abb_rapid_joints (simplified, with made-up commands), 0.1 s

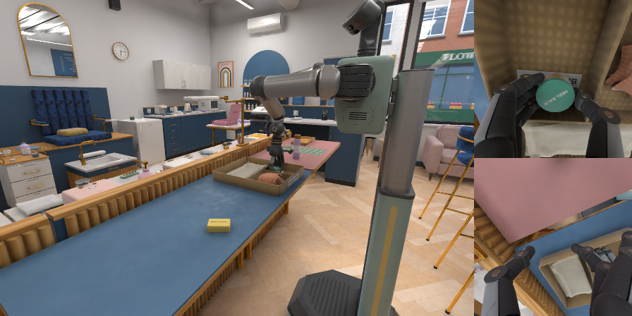R joints 116 43 -124 102 -70 15 -12, 541 -274 185, 1 1 -100, -93 38 0, 59, tips 0 -39 145, 23 102 129, 0 37 146, -23 103 129. L joints 90 -4 -116 90 -65 0 91, 437 -65 28, 0 2 -100, 5 100 2, 50, tips 0 37 145, 23 -22 147, 0 -30 146, -23 -19 146. Torso joints 819. Base. Camera 0 1100 437, 49 -83 -27, -86 -51 0
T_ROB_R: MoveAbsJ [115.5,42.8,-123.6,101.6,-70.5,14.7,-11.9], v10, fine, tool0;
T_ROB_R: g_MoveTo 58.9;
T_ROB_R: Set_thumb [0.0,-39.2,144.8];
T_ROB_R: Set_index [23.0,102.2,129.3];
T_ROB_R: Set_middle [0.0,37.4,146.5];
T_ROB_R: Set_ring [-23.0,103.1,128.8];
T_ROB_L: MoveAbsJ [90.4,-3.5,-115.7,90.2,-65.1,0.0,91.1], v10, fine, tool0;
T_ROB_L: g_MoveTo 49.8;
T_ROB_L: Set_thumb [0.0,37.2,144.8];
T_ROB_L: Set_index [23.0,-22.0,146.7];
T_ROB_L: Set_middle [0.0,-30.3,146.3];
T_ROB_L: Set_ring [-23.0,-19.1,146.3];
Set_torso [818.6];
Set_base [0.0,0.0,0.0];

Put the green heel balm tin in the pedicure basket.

T_ROB_R: g_MoveTo 60.0;
T_ROB_R: Set_thumb [0.0,-40.1,144.8];
T_ROB_R: Set_index [23.0,102.5,129.1];
T_ROB_R: Set_middle [0.0,37.6,146.5];
T_ROB_R: Set_ring [-23.0,102.5,129.3];
T_ROB_L: MoveAbsJ [90.5,-3.2,-115.7,90.4,-65.1,0.0,90.9], v20, fine, tool0;
T_ROB_L: g_MoveTo 36.5;
